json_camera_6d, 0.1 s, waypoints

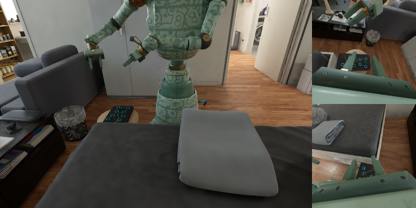R -351 -218 1018, 27 87 -41, -95 19 -23, 43. L -175 -246 1045, -74 45 50, 27 -47 84, 44. Camera 1107, -5 -88 -47
{"right": {"position": [-0.351, -0.218, 1.018], "rotation": [0.125, -0.450, -0.884, -0.955, 0.188, -0.231], "gripper": 0.043}, "left": {"position": [-0.175, -0.246, 1.045], "rotation": [-0.611, -0.757, -0.229, 0.274, -0.474, 0.837], "gripper": 0.044}}

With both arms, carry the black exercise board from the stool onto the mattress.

{"right": {"position": [-0.349, -0.190, 1.033], "rotation": [0.121, -0.452, -0.884, -0.955, 0.188, -0.227], "gripper": 0.043}, "left": {"position": [-0.173, -0.217, 1.061], "rotation": [-0.612, -0.759, -0.221, 0.274, -0.466, 0.841], "gripper": 0.044}}
